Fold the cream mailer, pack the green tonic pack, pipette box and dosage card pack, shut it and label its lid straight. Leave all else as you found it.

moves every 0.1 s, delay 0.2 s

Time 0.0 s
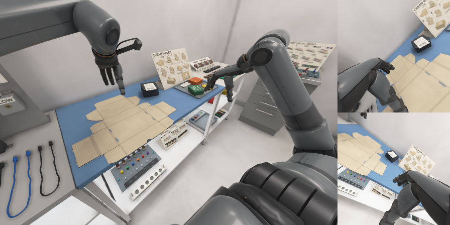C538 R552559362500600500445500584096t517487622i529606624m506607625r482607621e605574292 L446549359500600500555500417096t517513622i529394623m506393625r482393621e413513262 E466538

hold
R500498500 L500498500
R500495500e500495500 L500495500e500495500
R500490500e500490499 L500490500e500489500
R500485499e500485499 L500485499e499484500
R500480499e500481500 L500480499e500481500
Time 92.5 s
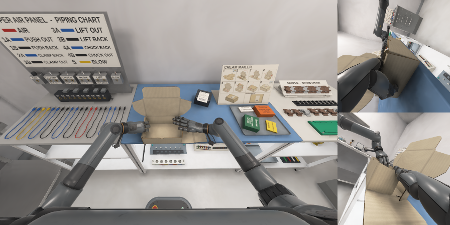C548 R520658350441580509428442539028t557603574i533643597m506653601r478643598e585614256 L458654352518580558402521500005t517461622i525440623m506439624r486436621e404614243 E500549

Rt503499500r500500501 L501518499498499503500m500503499r500503499
L500520499498500503500t501493498i500502500r500501500
L500519499499500502500m500503500
Rt503499500 Lt501493498
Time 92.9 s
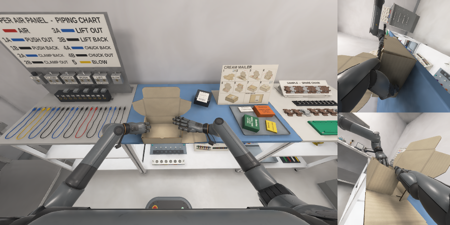C548 R520659350441580509428443539028t555604574i533643597m506653601r478644597e585614256 L459656353514580558402517500006t517463622i525441623m506440624r486437621e405614244 E500549

Rt504499500
hold
Rt505498500
Rt505498500
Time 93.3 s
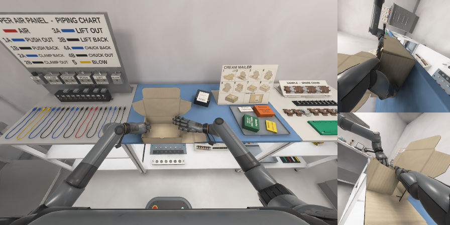C548 R520658350441580509428442539028t556604574i533643597m506653601r478645597e585614256 L458657353513581556401517500006t516463622i525441623m506440624r486437621e404614245 E500549

R499505500499500499500 L500514500
R498503499496500499500 L500507500
R499503497494500500500e506497500 L501502499t502493498m500504499
R502503495 L504501497
R505503492498501499500t502499500 L509502494i500502499
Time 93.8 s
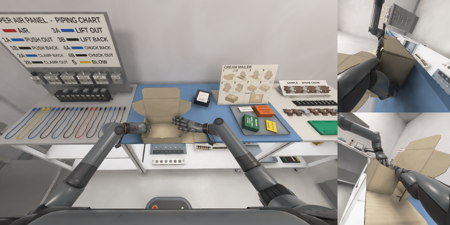C548 R520658350441580507428443540029t559603574i533643597m506653601r478645596e585613256 L458656352513582556401516499006t516463622i525441623m506439625r486437621e404614244 E500549

R508503487 L514502490502501500500t502492498
R510503486499501500500t501499500r501497503 L515502489501502500500
R508504489499501500500 L512502491i500501500
R505504493t501499500 L508502494t501491497
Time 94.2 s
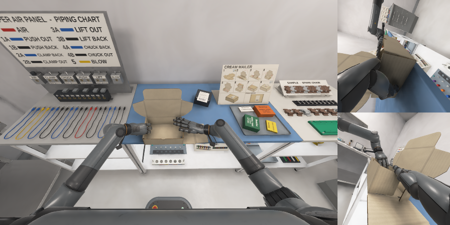C548 R522658346441581506428444542029t560603574i533643597m506653601r478645596e589613252 L461656350513581557401516500006t516463622i525441623m506440625r486437621e405614241 E500549

Rt504499500 Li500502500m500504498
Rt505498500r500498502
Rt503499500
Rt500500501 L502502499
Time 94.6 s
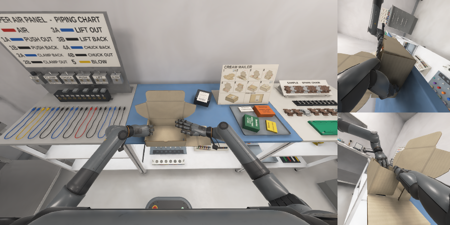C548 R524658343441580506429444543029t559603574i533643597m506653601r478643598e590613248 L464656347514581557401516501006t516463622i525441623m506440625r486437621e406615240 E500549

Rt501500500 Lt501495499i500501500m500503499
Rt500500501 Lt500499500i500501500m500501500r500501500
Lt500501500i500499500m500499500r500499500
Lt500501500i500498500m500498500r500498500
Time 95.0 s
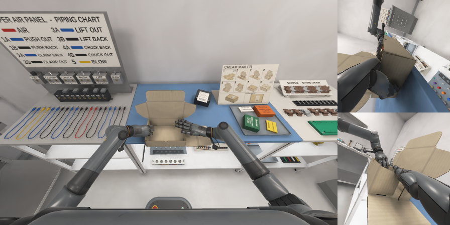C548 R524658343441580506429444543029t559603574i533643597m506653601r478642599e590613248 L464656347514581557401516501007t516464623i525441624m506440625r486437621e406615240 E500549

Rt501500500r500499501 Lt500502500i500497500m500497500r500497500
Rr500500501 Lt500502500i500497500m500497500r500497500
Lt500507500i501494501m500494500r500495500
Rt502500499r501500500 Lt501507500r500497500
Rt501500499r500499501
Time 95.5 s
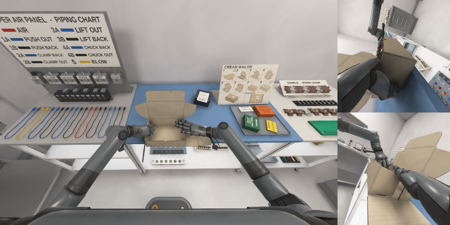C548 R524658343441580507429444543029t559603574i533643597m506653601r478644597e590613248 L464656347514581557401516501015t516468623i525437624m506435625r486433621e406615240 E500549

Lt501503500i500498500
R504500500501500499500 L501496499499500502500e503501500
R512492502507499499500 L501480500495500505500t500502501e501499507
R522488499509500498500t500500501 L501465502491499507500
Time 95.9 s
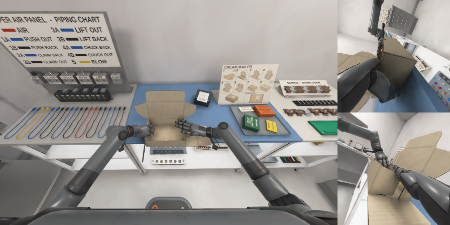C548 R524658343441580507429444543028t559603573i533643597m506653601r478645596e590613248 L464656347514581557401516501024t517473623i525433625m506432625r485431621e406615240 E500549

R532493486505504494500 L502459502487500507500
R539499473500508492500t498500500r500501499 L503463502484500506500
R542500467498510491500t501500500 L506474502483498505500
R541500466497510491500t498501500i500497503 L510486501483496504500
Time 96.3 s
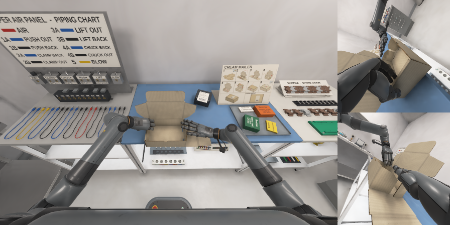C548 R538656337448584517427447543029t560602574i533643597m506653601r478644597e596609236 L465640347504591540400505499026t517475624i525432625m506432625r485431621e404612251 E500549

R540500465496510491500 L512494501484494503500
R538501464496511491500t498501500i500501499 L513498502483494503500
R531504464495512490500t501500500 L513499501483494502500
R524508463494513489500 L514499501484492501500
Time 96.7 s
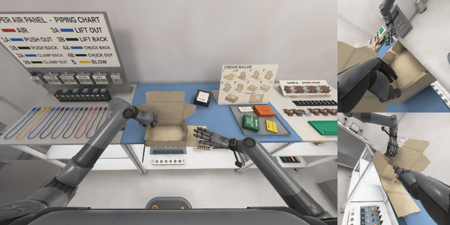C548 R554656324462590519428458555027t559603574i533640599m506653601r478645597e602602221 L469636347497598519400499492026t517475624i525432625m506432625r485431621e406610262 E500549

R516511464494513489500 L515502501486490501500
R511513466495514490500t499500500 L516508501490488500500
R507513468495515491500t498501500 L518516501495485500500
R503514472496516493500 L518524501499485500500
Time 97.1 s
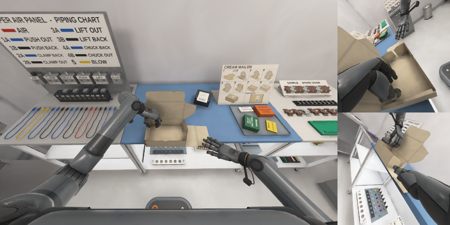C548 R564660308480597517436474572029t560603574i533643597m506653601r478645597e604591203 L475637346494600496402493480026t517475624i525432625m506432625r485431621e412609271 E500549

R499517478499517495500 L513532501501488500500e513513486
R496522485501515496500 L508536500501492499500
R497529494502510495500t501500500 L504535500
R497530505503506493500 L501530501
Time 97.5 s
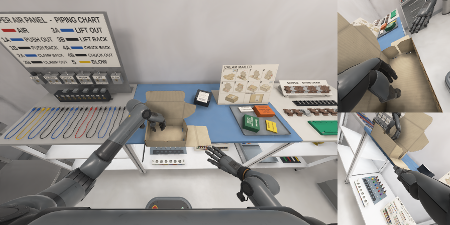C548 R565667297492598516454482587028t558603574i533643597m506653601r478645597e589592187 L482648347496600492408493461026t517475624i525432625m506432625r485431621e418613269 E500549

R495521519503505492500t499500500 L500525501
R494506525503504493500t497501500 L500517500
R495490520502501495500 L497514499
R496479515501498497500t499500500 Li500497502m500495502
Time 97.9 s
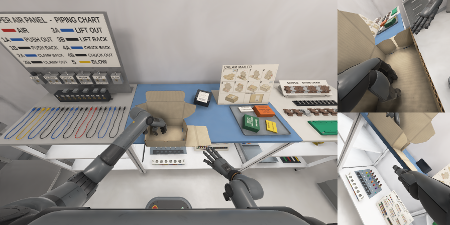C548 R564677302504598521462482591029t560602574i533643597m506653601r478645597e571602186 L483658348497600493409495459023t517475624i525434624m506435623r485431621e420615266 E500549

R496473514500495499500e507502505 Li500496502m500494502
R492471518500492500500t501500500e519502511
R485471524499487503500e533504522 Li500495501m500493502
R480474527497484505500e540505533 Li500494502
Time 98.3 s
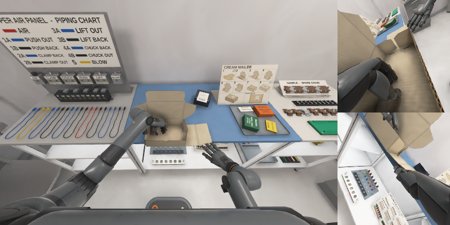C548 R562667308506597523457482589028t558603574i533643597m506653602r478644597e568606190 L483658348498600494409496459023t517475624i525435624m506435623r485431621e420615267 E500549

R478477526496483506500i500497502 Lm500493503
R477481523495483507500i500504495 Li501493502m500493503
R481489520494482506500i500504495 Lm500492503
R484496521495482505500i500504495 Li501492502
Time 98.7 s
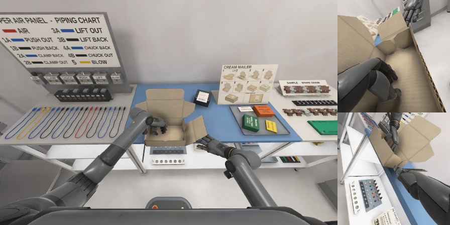C548 R553656318495598519438482577026t559603574i533639601m506653601r478644597e584608203 L483658348498600494409496459024t517475624i525435624m506434623r485431621e419615266 E500549

R487500524498482503500i500503496 Li501492502
R491502522499485501500i500503496 Li501492502m500492504
R496501513500492500500 Li501491502
R502499506500496500500
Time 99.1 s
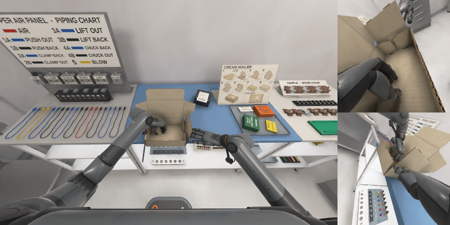C548 R547654326486598511421482558028t559603574i533642597m506653601r478644597e596607222 L483658348498600495409496459024t517475624i525434624m506433624r485431621e420615266 E500549

R512495508499492500500e508495513 Li501490502m500491504
R520491512499487500500i500501499
R523490515500485501500 Li501490502
R523489515500485501500 Lm500491504
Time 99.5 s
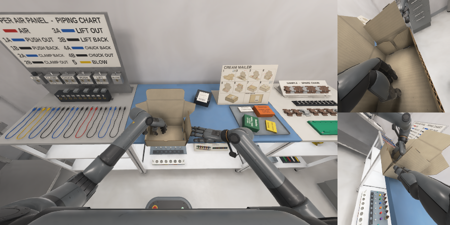C548 R550653330485599509414483548029t559603574i533643595m506653601r478644597e600606230 L483658349498600495409496459025t517475624i525433625m506432624r485431621e420615267 E500549

R521489515499486500500
R520489516499486500500 Li501489502
R519490516499486500500i500500501
R516492514499488500500i500499501
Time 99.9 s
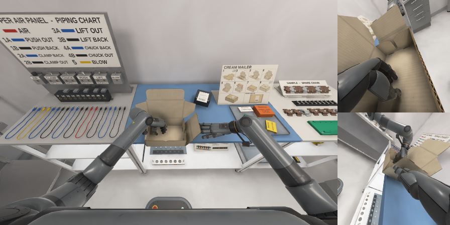C548 R561647335483598505405482524029t559603574i533644595m506653602r478644597e605601244 L483658348498600495409496459026t517475624i525433625m506432624r485431621e420615266 E500549

R508496508500493500500i500498502
R502500504i500499501 Li501489501
Li501488501
Lm500491504
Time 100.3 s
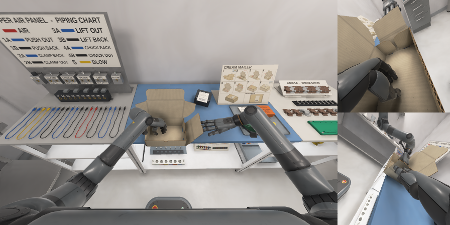C548 R565644338482598503402482513028t559603574i533643596m506653602r478644597e606599250 L483658348498600495409496459025t517475624i525433625m506432624r485431621e420615266 E500549

Rt501499501i500499501
Rt513488507i499493508m500496504r500499501 Li501491502
Rt522462524i498485515m500487512r501491509 Lm500490505
Rt509434540i497471523m500467520r502480517
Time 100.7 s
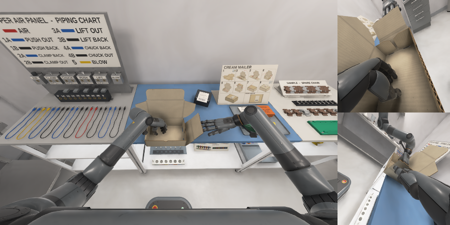C548 R565644338483598503402482513029t560602574i533642597m506653602r478644597e606599250 L483658348498600495409496459027t517475624i526431624m506432624r485431621e420615266 E500549

Rt471414543i497471519m500466517r503474518 Li501492501
R500502503499500500500t440422525m500471509r502480512 Li501492501m500490504
Rt453452508i499491504r502485507
Rt471475497r501489504 Li501493501m500489504
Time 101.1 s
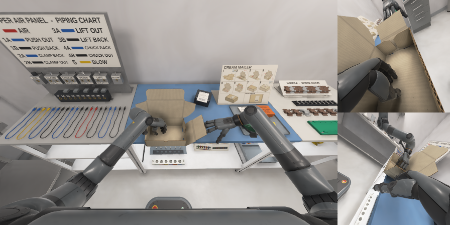C548 R565644338483598503402482513083t547512625i529609622m506614624r481618617e606599250 L483658348498600495409496459027t517475624i526430625m506433625r485431621e420615266 E500549

Rt488489497
hold
Li501494501
hold
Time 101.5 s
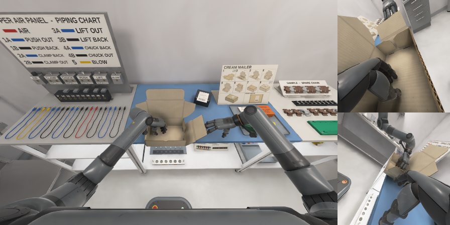C548 R565644338483598502402482513096t517487622i529606623m506608624r482607621e606599250 L483658348498600495409496459027t517475624i526430625m506433624r485431621e420615266 E500549

Rt500504501i500496501m500495500r500495500 Lm500488504
Rt500510502i499491501m500489500r501489500 Li500495501
Rt500511502i499488501m500488500r501488500
Rt500513501i499488500m500488500r501488500
Rt500512500i499489500m500488500r501488500
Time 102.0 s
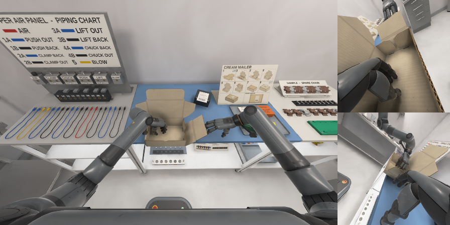C548 R565644338483598502402482513089t517494623i528598625m506599624r483599621e606599250 L483658348498600495409496459027t517475624i526431625m506433624r485431621e420615266 E500549

Rt500510500i499490500m500488500r501489500 Li500496501
Rt500503500i500495500m500495500r500495500 Lm500487504
Rt500503500i500497500m500496500r500497500
Rt500503500
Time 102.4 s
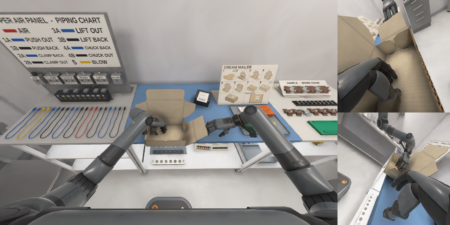C548 R565644338483598502402482513060t517508624i527584625m506584625r484584621e606599250 L483658348498600495409496459027t517475624i526431625m506433624r485431621e420615266 E500549

Li500497501
Rt500500499i500499500
Rt500505500i500495500m500498500
Rt500501500i500499500m500499500 Li500498501m500486504
Ri500501500m500501500 L498515499497500503500
hold
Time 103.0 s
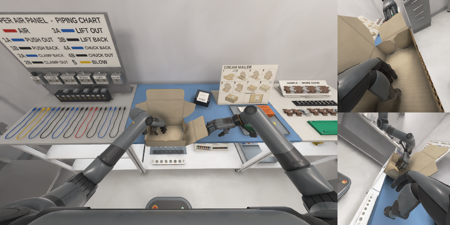C548 R565644338483598502402482513052t517512624i527580625m506581625r484583621e606599250 L483658348498600495409496459027t517475624i526431625m506433624r485431621e420615266 E500549

hold
R497500504502500502500 L498515499497500502500i500498501m500486504
R488496509507498506500
R479493513510497510500 Li500499500
